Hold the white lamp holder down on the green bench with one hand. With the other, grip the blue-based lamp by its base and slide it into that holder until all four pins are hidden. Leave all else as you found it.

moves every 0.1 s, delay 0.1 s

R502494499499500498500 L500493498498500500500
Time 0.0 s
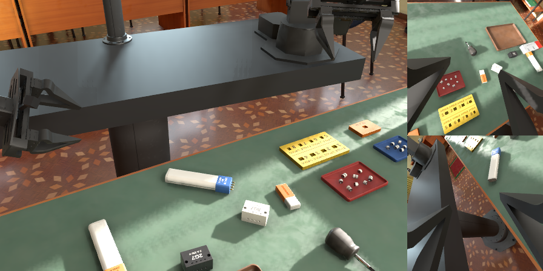C534 R444591396571557542523538410066 L564561402491564423401500511066

L495498495499505496500
L486506489501512490500
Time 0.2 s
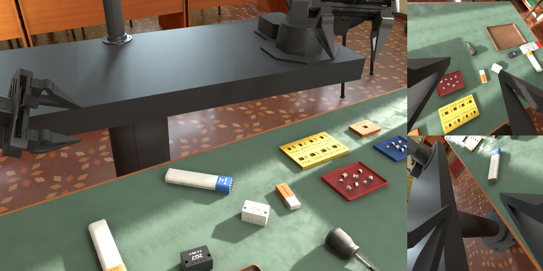C534 R444591396571557542523537410066 L564561402491564423401500511066

L476516483502523481500
L469526479504533472500
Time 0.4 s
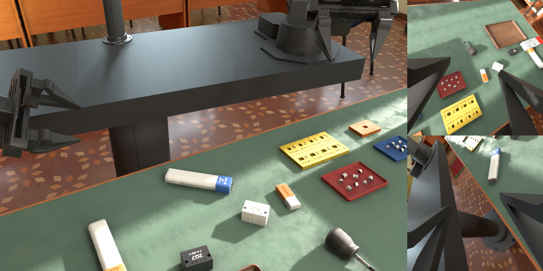C534 R444591396571557541523537410066 L563563401490565424402505517066

L467530478503540465500
L468531479502544463500
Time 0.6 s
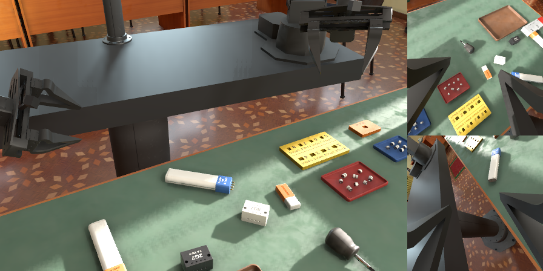C534 R444591396571557541523537410066 L558568398487568428409520535066

L470529480500546462500
L472527481498547462500
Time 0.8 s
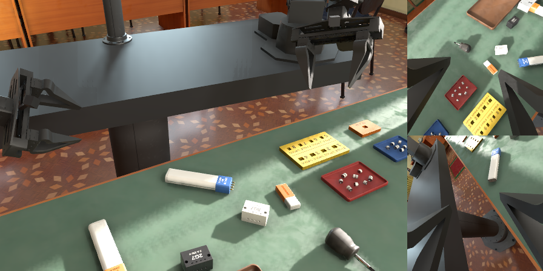C534 R444591396571557541523537410066 L553573395485572432426537556066

L474525482497547463500
L475523482496547463500
